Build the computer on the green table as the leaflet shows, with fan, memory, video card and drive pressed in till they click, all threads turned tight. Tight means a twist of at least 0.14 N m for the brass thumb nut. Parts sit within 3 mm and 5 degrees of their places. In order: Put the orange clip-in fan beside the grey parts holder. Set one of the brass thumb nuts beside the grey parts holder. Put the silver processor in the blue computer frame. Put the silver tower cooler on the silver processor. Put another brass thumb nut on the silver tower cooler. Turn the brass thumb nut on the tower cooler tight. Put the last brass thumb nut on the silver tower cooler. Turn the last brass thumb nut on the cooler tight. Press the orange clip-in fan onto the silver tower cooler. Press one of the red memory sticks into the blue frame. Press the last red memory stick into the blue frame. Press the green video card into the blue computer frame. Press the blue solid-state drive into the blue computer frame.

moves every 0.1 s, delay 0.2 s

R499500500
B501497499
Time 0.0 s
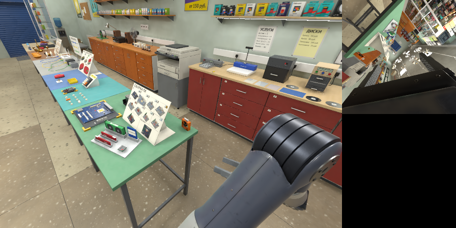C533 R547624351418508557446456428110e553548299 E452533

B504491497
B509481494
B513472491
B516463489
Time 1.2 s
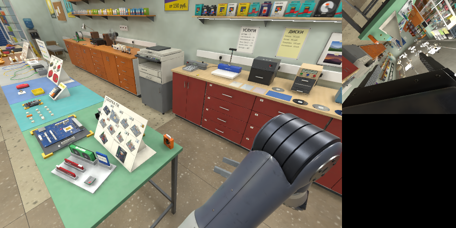C533 R547624351418508557446456428110e552548296 E452533

B523446483
B521452485
B518459487
B515466489
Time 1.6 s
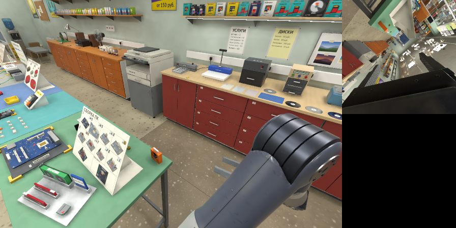C533 R547624351418508557446456429110e552548296 E452533

B511474492
B507484495
B503493498
hold
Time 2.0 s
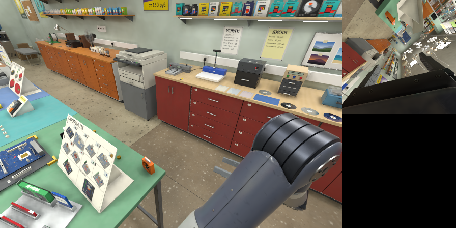C533 R547624351418508557446456428110e552548297 E452533

hold
hold
hold
hold
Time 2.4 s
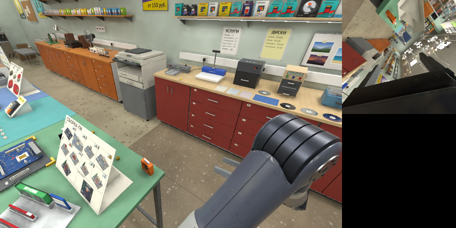C533 R547624351418508557446456428110e553548299 E452533

E501500
E515506
E543517
E577530
E606541
E623548
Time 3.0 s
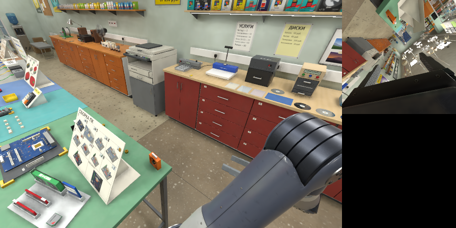C536 R560623346425508565439456434110e560548293 E458536

E625548
E610542
E580531
hold
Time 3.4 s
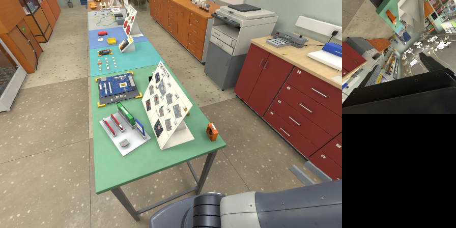C547 R610619303467508594414456474110e584544258 E488547

hold
hold
hold
hold
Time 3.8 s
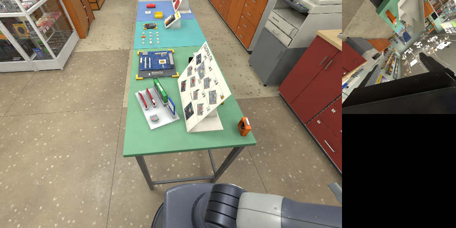C552 R623618280488508599411456492110e588542241 E500552

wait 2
R499501503498500496460
R498502506496500492460
R497502509494500488460
R496503511493500485460
R496503512492500484460
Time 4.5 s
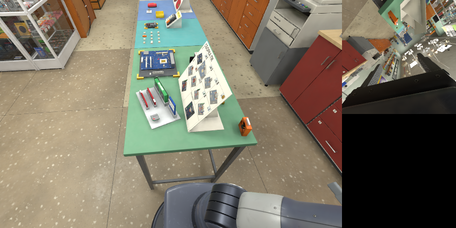C552 R622619281489513598407463494090e585540243 E500552

R496503512491499483464
R496504511491499483500
R496504511491498484500
R496503511491498484500
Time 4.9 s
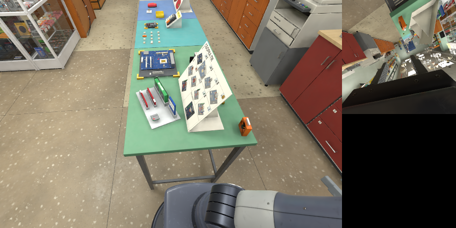C552 R621620285492526596401484496059e579536247 E500552

R497503511491497484500
R497503511491497484500
R497503510491497485500
R496503510490496485500
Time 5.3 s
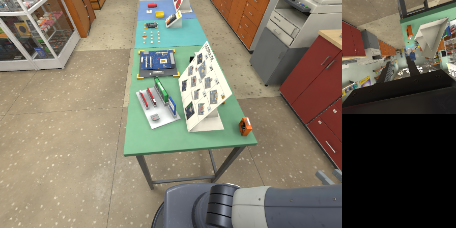C552 R620622290497540592401508493041e572531252 E500552

R496503511490495485500
R497503511490495485500
R497503510490495485500
R496503510490495486500
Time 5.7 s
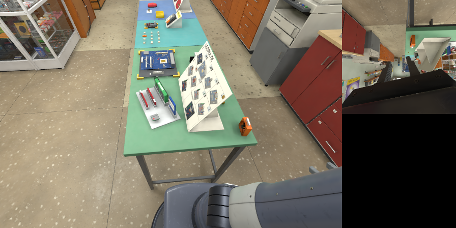C552 R618623295502553585406530484041e563528257 E500552

R496503510490494486500
R497503509490494487500
R497503510489493487500
R497503510489493487500
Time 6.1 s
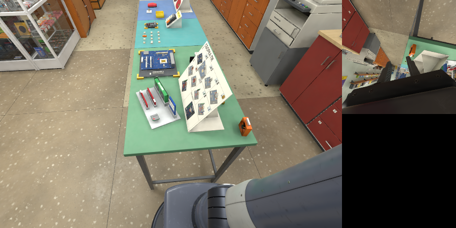C552 R617625299509565575418548468041e551526262 E500552

R497502510489493487500
R497502509489492488500
R497502509489492488500
R497503510489492488500
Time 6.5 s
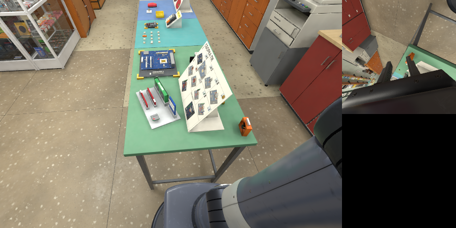C552 R616626303515574566431555453041e545525263 E500552

R496503510489491489500
R497503510489490489500
R496503510489490490500
R496503511489489491500
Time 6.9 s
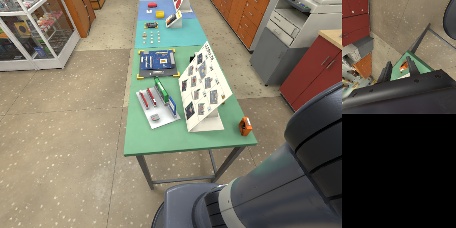C552 R614627307521581555449557435041e538525262 E500552

R496503511489488491500
R496503512490488491500
R496503512491487491500
R495504513491486492500
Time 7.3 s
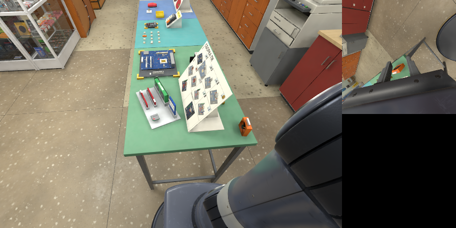C552 R612628312525586544470550419041e536525262 E500552

R495504513491486493500
R495504513491486494500
R495504514492485494500
R495505515493484494500
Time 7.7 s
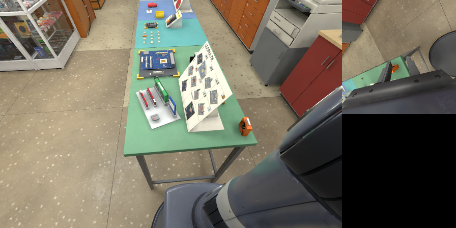C552 R610630318527589538494540409041e538525262 E500552

R494505515493483495500
R494504515494483496500
R494505515495483496500
R494506515496483496500
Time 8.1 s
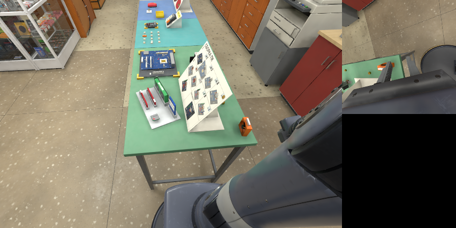C552 R608632325526591533524527407041e542525265 E500552

R494505516497482497500
R493505517498482497500
R493505517498482497500
R493506516499482497500
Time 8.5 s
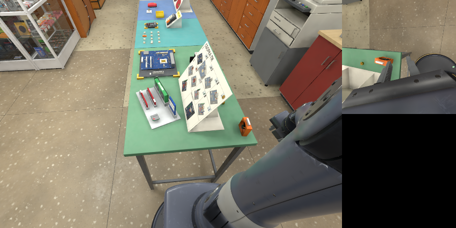C552 R605634331523591534546521414041e545525268 E500552

R494506516499482497500
R494505516499482497500
R493505516500482497500
R493505516500482497500
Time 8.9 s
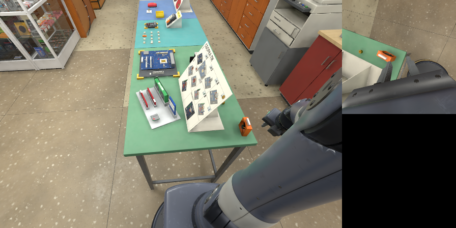C552 R602637339517591537572515432041e549526273 E500552

R493505516500482496500
R493505517501482496500
R494505516501482496500
R494506516501482496500
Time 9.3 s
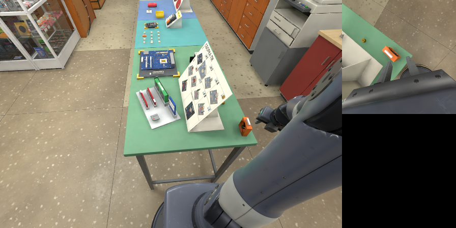C552 R599640346511590541588510454041e553527278 E500552

R493505516502482496500
R493505516502482495500
R494505515502483495500
R495506512501488497500
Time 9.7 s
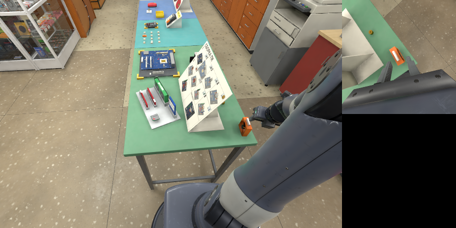C552 R596642354505589545598504481041e556529283 E500552

R497507507501492498500
R499507503501496499500
R500507500
R500505500
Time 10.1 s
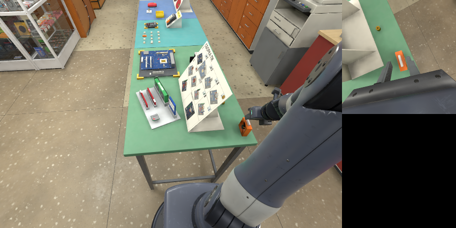C552 R594645358501588547600500498041e559530287 E500552

R500502500
hold
R500500499
hold
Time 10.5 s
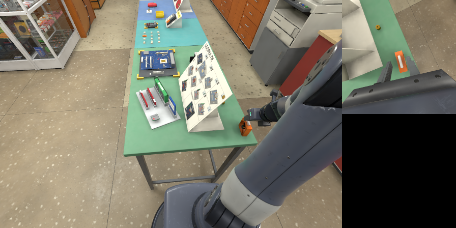C552 R594647358501588547600500498041e559531288 E500552

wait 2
R501508502
R502516503
R501519502
R500519501
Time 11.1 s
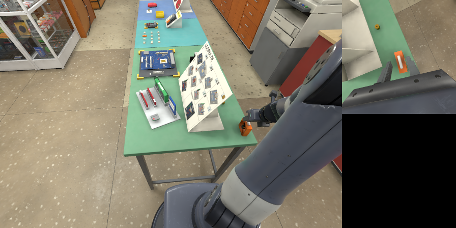C552 R594650359501588547600500497041e560531289 E500552

R500518500
R500515500
R500508499
hold
